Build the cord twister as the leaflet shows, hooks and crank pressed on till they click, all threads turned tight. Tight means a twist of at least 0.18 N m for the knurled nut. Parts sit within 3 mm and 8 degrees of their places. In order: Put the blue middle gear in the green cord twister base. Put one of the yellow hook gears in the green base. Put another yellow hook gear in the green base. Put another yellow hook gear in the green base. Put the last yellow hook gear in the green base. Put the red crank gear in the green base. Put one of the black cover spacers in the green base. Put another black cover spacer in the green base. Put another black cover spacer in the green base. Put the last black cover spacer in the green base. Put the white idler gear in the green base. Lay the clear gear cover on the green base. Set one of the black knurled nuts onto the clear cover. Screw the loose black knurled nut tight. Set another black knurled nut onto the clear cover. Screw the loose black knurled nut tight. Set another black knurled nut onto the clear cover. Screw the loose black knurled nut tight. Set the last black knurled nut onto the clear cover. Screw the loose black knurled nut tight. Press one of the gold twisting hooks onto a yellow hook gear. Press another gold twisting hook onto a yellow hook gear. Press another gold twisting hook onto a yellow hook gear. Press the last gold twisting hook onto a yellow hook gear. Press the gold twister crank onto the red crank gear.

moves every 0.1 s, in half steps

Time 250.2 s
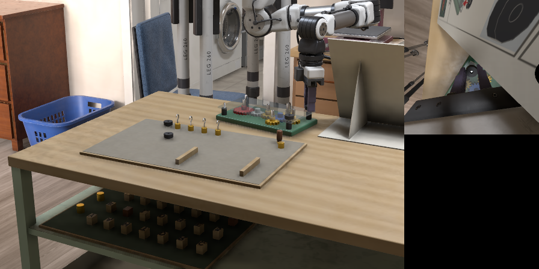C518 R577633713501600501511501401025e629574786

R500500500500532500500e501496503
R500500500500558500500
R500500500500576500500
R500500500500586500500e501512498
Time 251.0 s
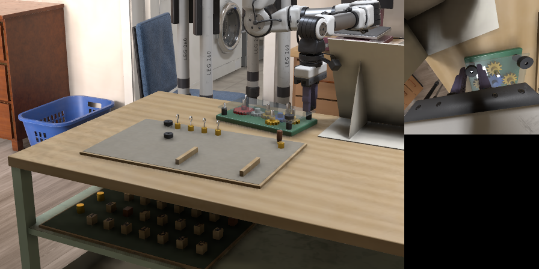C518 R577633713501600500441501419025e629577786

hold
R500500500500530500500
R500500500500554500500e503504504
R500500500500546500500
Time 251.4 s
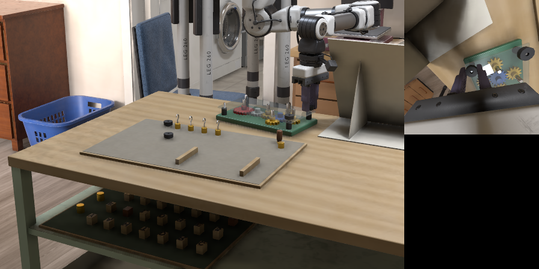C518 R577633713501600500428501430025e629577786

R500500500500522500500
R500500500500506500500
hold
hold
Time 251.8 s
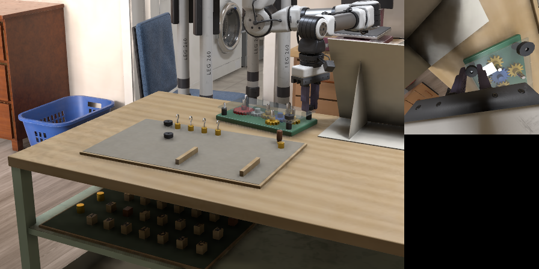C518 R577633713501600500422501437025e630577786

R500500500500530500500
R500500500500554500500
R500500500500546500500
R500500500500520500500
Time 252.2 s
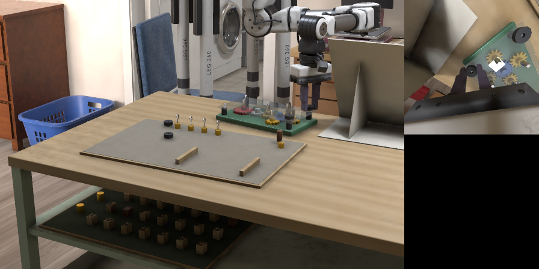C518 R577633713501600500409501459024e630579786

hold
hold
R500500500500500500510
R500500500500500500507
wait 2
